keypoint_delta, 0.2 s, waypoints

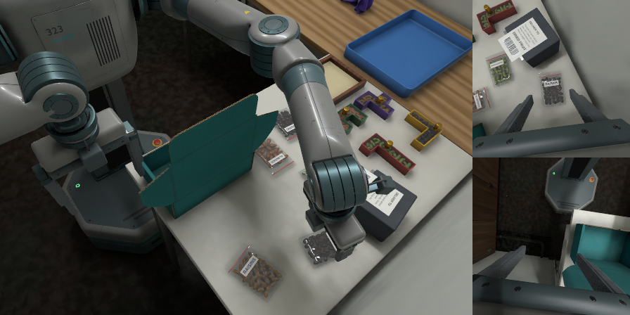R -217 573 319, 0 100 0, 78 0 62, 128. L 232 663 271, 24 97 10, 38 0 -93, 92. Base. Camera 747, 5 82 57, 100 -6 0

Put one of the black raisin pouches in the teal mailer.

R501500500499501499499501499 L512542502500500501500501501 B500500500
